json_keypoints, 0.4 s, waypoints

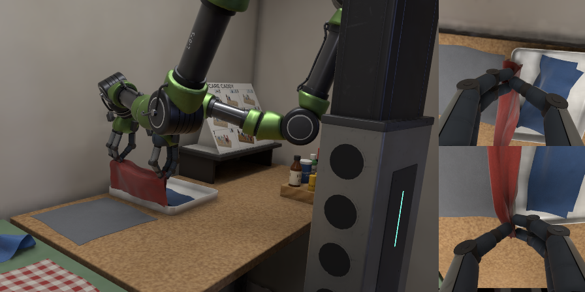R 463 81 923, 4 4 -100, 16 -99 -3, 0, tips 0 -7 142, 12 9 145, -12 10 145. L 656 107 936, 16 10 -98, 16 -99 -7, 0, tips 0 5 142, 12 -7 145, -12 -7 144. Base. Camera -419 752 1226, 69 -70 -19, -71 -71 6
{"right": {"points": [457.9, 76.0, 1042.4, 461.7, 90.9, 923.0, 464.9, 71.2, 922.3], "thumb": [0.0, -7.4, 142.5], "index": [11.5, 9.1, 144.6], "middle": [-11.5, 9.5, 145.0]}, "left": {"points": [636.8, 95.5, 1054.3, 657.6, 97.2, 935.7, 654.5, 116.9, 937.1], "thumb": [0.0, 4.5, 141.7], "index": [11.5, -6.6, 144.8], "middle": [-11.5, -6.7, 144.1]}, "base": [0.0, 0.0, 0.000]}

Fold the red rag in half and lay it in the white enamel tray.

{"right": {"points": [463.5, 38.9, 1023.0, 466.1, 60.2, 904.5, 469.1, 40.5, 902.7], "thumb": [0.0, 5.5, 135.9], "index": [11.5, -1.5, 139.9], "middle": [-11.5, -2.7, 139.9]}, "left": {"points": [641.9, 57.5, 1034.1, 662.4, 64.8, 915.7, 659.4, 84.5, 918.1], "thumb": [0.0, -7.6, 135.2], "index": [11.5, 4.2, 139.6], "middle": [-11.5, 3.6, 139.3]}}
